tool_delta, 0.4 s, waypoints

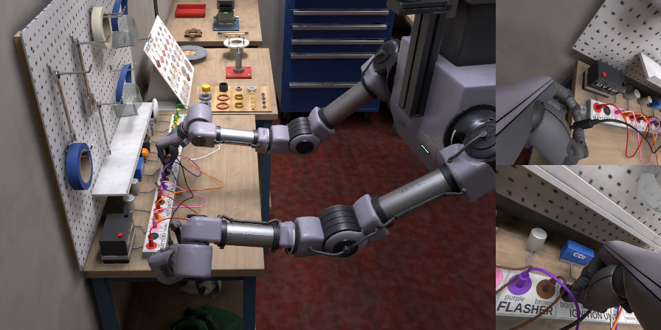R -256 943 1387, -5 100 -1, -93 -5 36, 0, tips 10 47 122, 20 39 121, 5 54 128, -12 43 55, -28 40 51. L -181 881 930, 12 42 90, 85 -51 12, 1, tips 15 -35 108, 22 -56 109, 5 -45 63, -12 -43 56, -28 -40 51. Base. Camera 1000, 0 56 83, 100 0 0

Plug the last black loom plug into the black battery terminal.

R500501484t507513494i500499500m500483491r500500500l500500500 L500500500500500500499t502493497i500505497m500500500r500500500l500500500 B500500500
